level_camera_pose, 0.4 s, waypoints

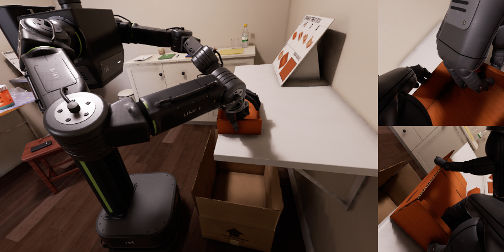R 113 321 488, 21 98 -2, 25 -4 97, 3, tips 14 30 102, 19 45 103, 5 46 103, -8 35 52, -18 34 46. L 127 304 565, 4 100 -2, -93 4 37, 81, tips 13 31 89, 18 -110 89, 3 -111 91, -11 -111 87, -26 -105 70. Base. Camera 1169, -7 52 85, 99 13 0
R528580372521598498525496597003t500500500i500500500m500500500r500500500l500500500 L532576391504600498407504537081t500500500i500500500m500500500r500500500l500500500 B500500500

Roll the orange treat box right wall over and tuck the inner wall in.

R529579372521598498525497597000t500516494i499493498m499490495r500500499 L532578391501600499407501537081t502500501m501510506
